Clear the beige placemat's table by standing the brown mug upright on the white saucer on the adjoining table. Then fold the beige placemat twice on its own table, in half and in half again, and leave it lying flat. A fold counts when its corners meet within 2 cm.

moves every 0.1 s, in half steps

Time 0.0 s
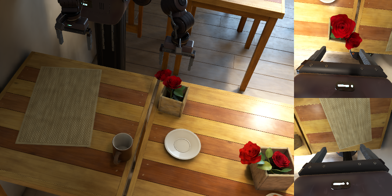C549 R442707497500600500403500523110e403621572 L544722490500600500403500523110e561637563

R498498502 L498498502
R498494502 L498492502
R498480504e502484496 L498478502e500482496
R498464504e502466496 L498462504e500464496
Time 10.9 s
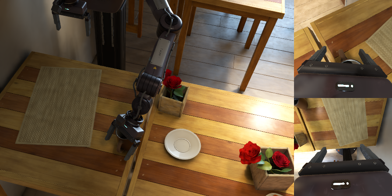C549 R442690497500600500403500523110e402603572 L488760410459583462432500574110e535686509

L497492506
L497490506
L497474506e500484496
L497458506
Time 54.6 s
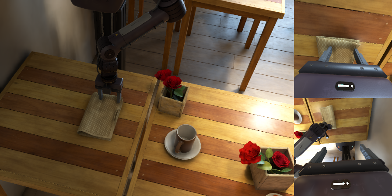C549 R438645498500600500403500523110e409600584 L477768478500600500598500481070e534662507

L498530502
L498508502
hold
hold
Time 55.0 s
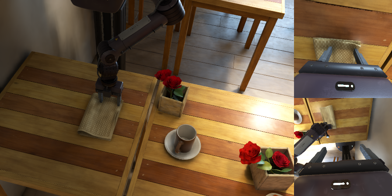C549 R438645499500600500403500523110e409600584 L477772478500600500598500480070e534664507

L500464502
L500428500500500500503e509460509
L505414489
L514422475500500498512
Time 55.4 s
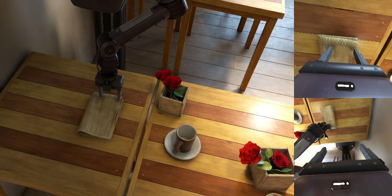C549 R438645498500600500403500523110e409600584 L477759476500600500598500480070e536658509

L526440451
L532458431500500500521
L537466422
L537468422500500500509
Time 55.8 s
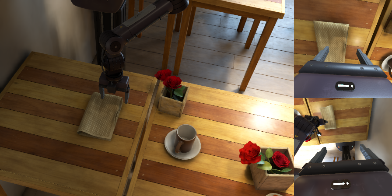C549 R438645498500600500403500523110e409600584 L484749462500600500598500480091e536654510

L535470426
L530472437
L518480460
L508490483
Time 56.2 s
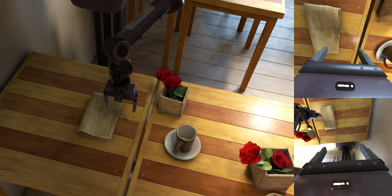C549 R438645498500600500403500523110e409600584 L491744448499600500598501481100e531653508

hold
hold
L498498502
hold
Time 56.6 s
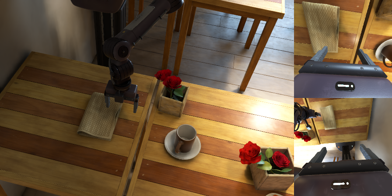C549 R438645499500600500403500523110e409600584 L491743448500600500598500480100e530653508

hold
hold
hold
hold
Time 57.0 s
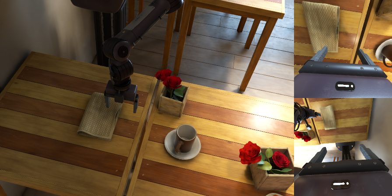C549 R438645499500600500403500523110e409600584 L491743448500600500598500480100e530653508

done
